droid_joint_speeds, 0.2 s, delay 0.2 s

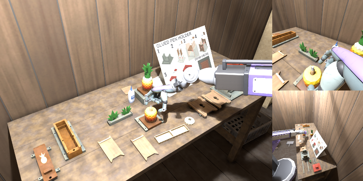R joints -43 75 81 36 -35 0, 471 534 90, -31 46 -83, 84 55 -1, 37, tips 15 9 115, 15 86 116, 7 36 87, -8 31 78, -18 32 70. Torso joints 697. Base. Camera -199 818 756, 75 -23 -62, -29 -96 -1

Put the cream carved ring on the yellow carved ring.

[0.37, -0.10, -0.041, 0.53, -0.54, -1.08, 0.64, -0.005, -0.013, 0.000, 0.000, 0.012, -0.006, 0.000, 0.005, 0.001, -0.001, 0.002, 0.007, 0.000, 0.000, 0.000, 0.000, 0.000, 0.000, 0.00]
